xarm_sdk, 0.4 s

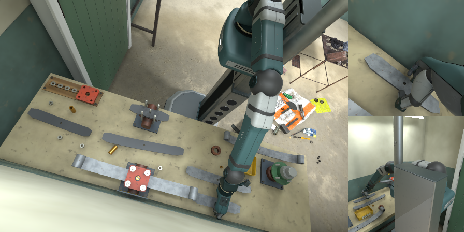R -80 717 6, -12 0 -99, 0 100 0, 31, tips 15 15 108, 16 78 108, 6 44 74. Base. Camera 316 740 866, -9 -41 -91, -95 -25 21
arm.set_servo_cartesian([-80.0, 717.1, 6.3, -179.8, -7.1, -180.0])
arm.set_gripper_position(275)
arm.move_thumb(15.5, 14.9, 108.0)
arm.move_index(15.8, 78.1, 108.2)
arm.move_middle(6.2, 43.8, 73.9)
base.move(0.0, 0.0, 0.0)

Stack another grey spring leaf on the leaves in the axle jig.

arm.set_servo_cartesian([-80.6, 717.6, -11.5, -179.8, -7.2, -180.0])
arm.set_gripper_position(210)
arm.move_thumb(16.5, 18.9, 106.0)
arm.move_index(16.9, 73.1, 107.6)
arm.move_middle(6.2, 43.8, 74.1)
